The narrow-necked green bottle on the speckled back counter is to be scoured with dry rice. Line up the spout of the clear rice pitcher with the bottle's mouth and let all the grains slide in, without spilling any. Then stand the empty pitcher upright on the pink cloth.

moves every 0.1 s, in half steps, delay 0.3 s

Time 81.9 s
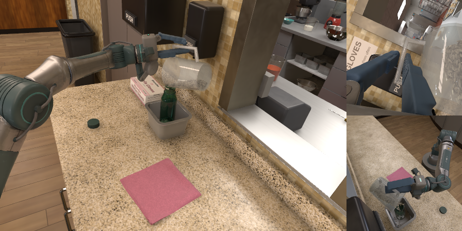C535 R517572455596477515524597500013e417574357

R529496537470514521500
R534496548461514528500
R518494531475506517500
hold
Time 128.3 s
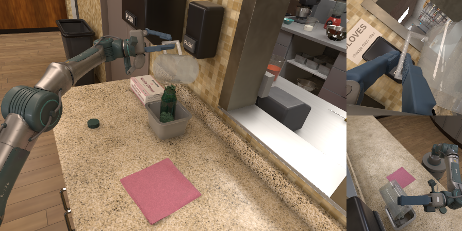C535 R506574470598483503517592466012e415593378

hold
R497488486
R495484478499500497500
R498484470
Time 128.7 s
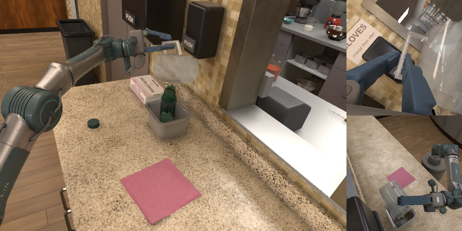C535 R506574470598483503517592466012e415593378

R503492469499500497500
R508500472
R508508479
R503506492
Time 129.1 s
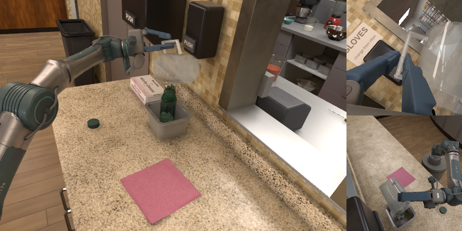C535 R506572466598481503519592466012e414587373

R497504501
R492500505
R492498505
R492496505
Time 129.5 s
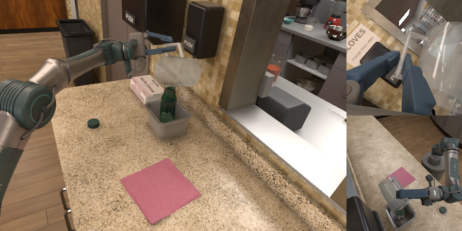C535 R507574464598481503519592466012e415586372

R493496503
R493496503
R493494503
R493494503
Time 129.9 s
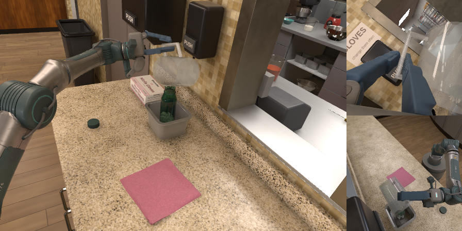C535 R506574466598481503519592466012e414587373

R494494501
R497496501
hold
hold
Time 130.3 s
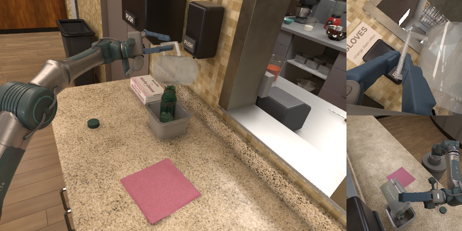C535 R505574467598481503519592466012e414588374

R499494494
hold
hold
hold
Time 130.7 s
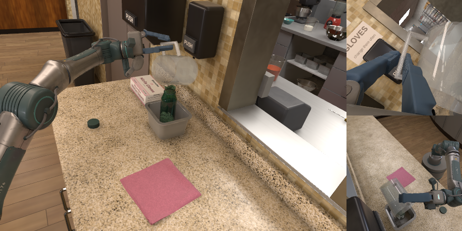C535 R505574467598481503519592466012e414589374

hold
hold
hold
R503492492
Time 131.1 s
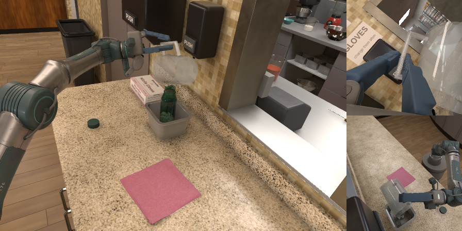C535 R505574467598481503519592466012e414589374

R509490489
R515492484
R516498482
R513502482
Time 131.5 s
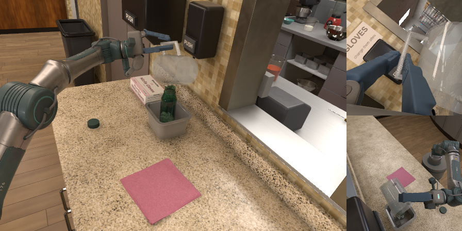C535 R506573467598481503519592466012e414588374

R509506486
R502504494
R494502501
R492500505
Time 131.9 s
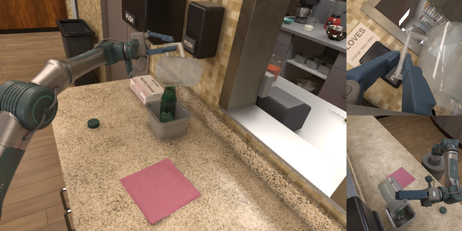C535 R509574464598481503519592466012e415587372

R492498505
R494494506
R492494505
R493496503
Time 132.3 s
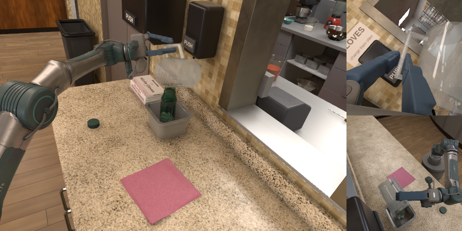C535 R508575465598481503519592466012e415588373

R494496501
R496494502
R496494502
R494494501
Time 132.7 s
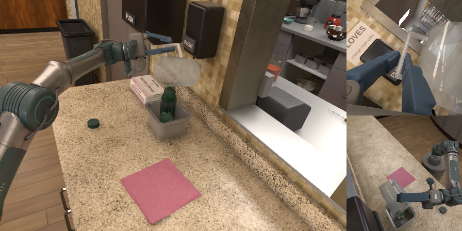C535 R507575467598481503519592466012e415589374

R494492501
hold
hold
hold
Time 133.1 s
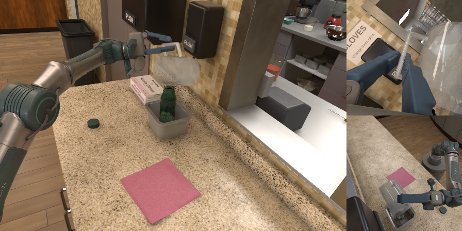C535 R506574468598481503519592466012e415590375

hold
hold
hold
hold
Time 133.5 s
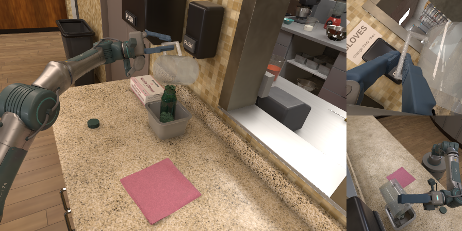C535 R506574468598481503519592466012e415590375

hold
R498496496
hold
hold
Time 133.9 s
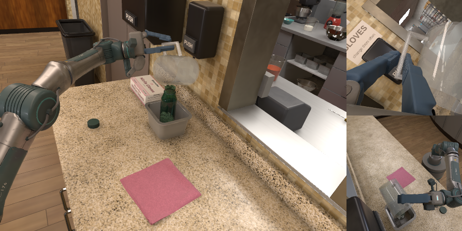C535 R506574468598481503519592466012e415590375

hold
hold
hold
hold
